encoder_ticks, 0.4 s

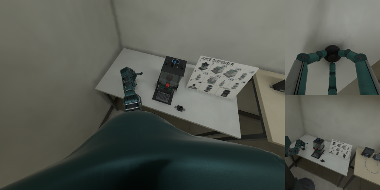R joints -4 37 53 -23 -57 -143, 637 9 34, 0 0 -100, -90 44 0, 38, tips 0 -27 152, 23 13 153, -23 14 152. Torso joints 636. Base. Camera 94 -10 792, 47 -7 -88, -15 -99 0
1997,2469,2655,1790,1402,422,38,0,-27,152,23,13,153,-23,14,152,636,0,0,2048

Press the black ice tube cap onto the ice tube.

1997,2468,2653,1789,1405,424,28,0,-22,152,18,10,153,-19,12,152,636,0,0,2048
